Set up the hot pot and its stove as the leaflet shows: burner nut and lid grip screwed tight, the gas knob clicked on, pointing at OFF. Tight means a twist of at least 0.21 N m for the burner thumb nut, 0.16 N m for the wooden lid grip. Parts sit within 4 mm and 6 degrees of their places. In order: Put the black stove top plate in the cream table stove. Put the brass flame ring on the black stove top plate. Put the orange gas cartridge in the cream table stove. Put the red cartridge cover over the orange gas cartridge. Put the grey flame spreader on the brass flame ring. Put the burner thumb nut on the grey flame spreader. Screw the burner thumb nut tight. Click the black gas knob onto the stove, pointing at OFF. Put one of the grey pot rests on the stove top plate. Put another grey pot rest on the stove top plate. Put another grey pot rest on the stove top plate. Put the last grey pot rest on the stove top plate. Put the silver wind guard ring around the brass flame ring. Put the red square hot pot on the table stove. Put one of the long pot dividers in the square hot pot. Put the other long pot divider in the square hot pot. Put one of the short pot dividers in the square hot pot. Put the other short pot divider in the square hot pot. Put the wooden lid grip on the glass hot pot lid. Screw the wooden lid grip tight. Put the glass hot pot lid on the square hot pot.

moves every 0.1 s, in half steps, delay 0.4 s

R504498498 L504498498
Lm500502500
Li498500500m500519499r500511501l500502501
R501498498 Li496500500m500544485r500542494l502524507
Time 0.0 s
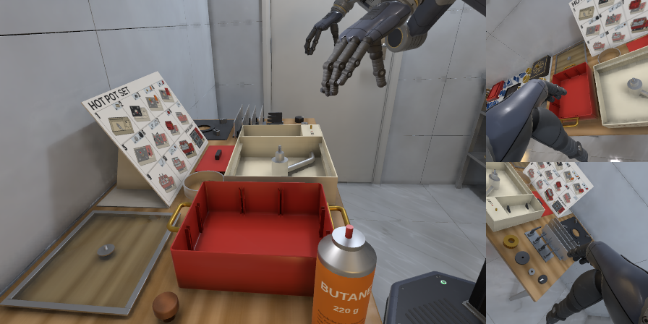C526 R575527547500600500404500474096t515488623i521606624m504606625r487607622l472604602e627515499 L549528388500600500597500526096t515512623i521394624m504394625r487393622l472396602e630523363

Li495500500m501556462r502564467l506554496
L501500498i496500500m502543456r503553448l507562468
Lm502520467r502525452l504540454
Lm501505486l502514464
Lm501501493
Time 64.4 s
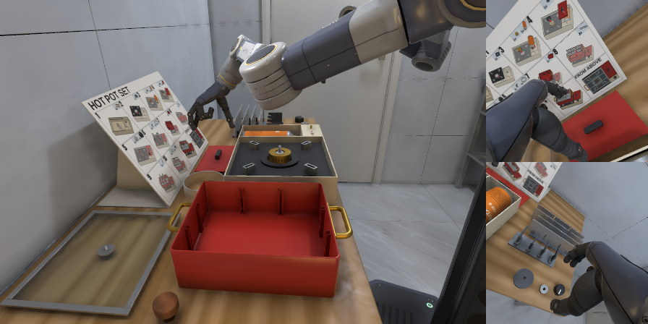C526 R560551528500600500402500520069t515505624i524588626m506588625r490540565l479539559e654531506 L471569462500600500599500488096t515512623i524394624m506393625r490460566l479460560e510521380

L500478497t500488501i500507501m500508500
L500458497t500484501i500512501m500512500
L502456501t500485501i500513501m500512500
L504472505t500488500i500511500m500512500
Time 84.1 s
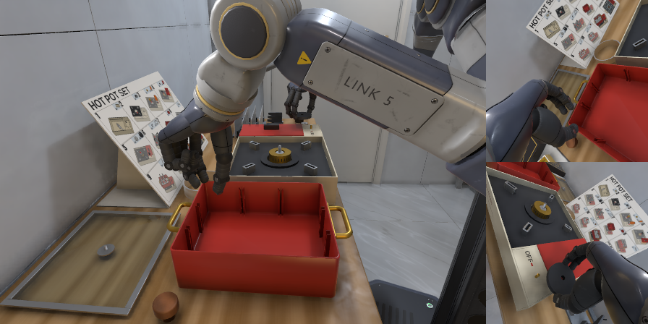C526 R538566469493600495419491442051t515515624i524581625m506581625r490543556l478542551e633543505 L482551342500600500574500433024t515473624i524434625m507434625r490460566l479461560e564534295

R458480403499486502500t502520496m500491498e399486494
R458482406499486502500e401482485
R465484416499486502500e413482482
R473486432499490502500
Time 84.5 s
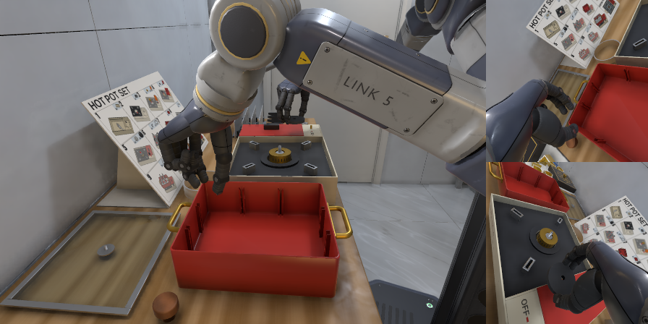C526 R530563450493600494425491434051t515515624i524581625m506581625r490543556l478542551e612540507 L482551342500600500574500433024t515473624i524434625m507434625r490460566l479461560e564533295

R482488454499494502500
R492492474499496502500
R497496490
hold
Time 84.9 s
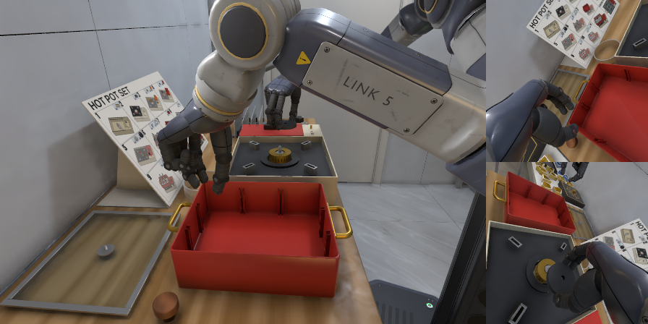C526 R520559429494600493433491426050t515515624i524581625m506581625r490543556l478542551e592536503 L482551341500600500574500433024t515473624i524434625m507434625r490460566l479461560e564534295

hold
hold
hold
hold
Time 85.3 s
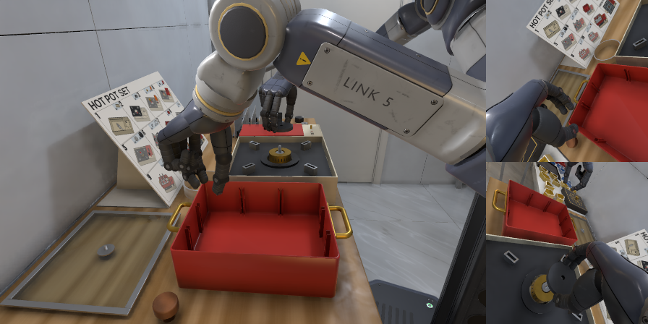C526 R518558425494600493434491425050t515515624i524581625m506581625r490543556l478542551e588536501 L482551341500600500574500433024t515473624i524434625m507434625r490460566l479461560e564534295

R503498502
hold
Rt503519497i498490499
R504498501
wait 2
R502502501
